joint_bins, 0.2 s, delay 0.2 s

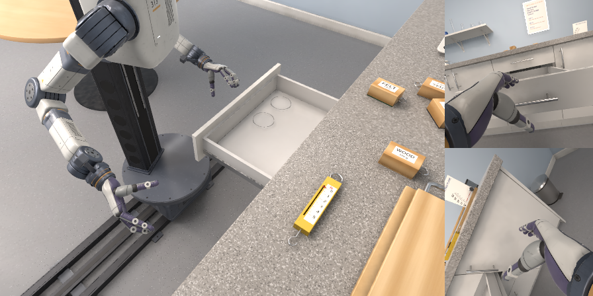R joints -52 6 47 124 77 -22 63, 286 -500 183, 95 30 -14, 22 -89 -39, 96, tips 15 -12 123, 21 106 124, 4 106 125, -13 107 122, -28 104 102. L joints -53 20 -4 121 -36 22 68, 272 141 82, 48 -59 -65, -77 5 -63, 96, tips 15 12 123, 21 -106 124, 4 -106 125, -13 -107 122, -28 -104 102. Torso joints 607. Base. Camera 603 -830 880, -22 62 -75, 95 31 -2

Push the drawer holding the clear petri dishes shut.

128 128 128 128 129 128 127 255 128 128 128 128 128 128 128 128 128 128 128 128 128 128 128 133 121 129 119 128 132 121 255 128 128 128 128 128 128 128 128 128 128 128 128 128 128 128 128 128 128 128
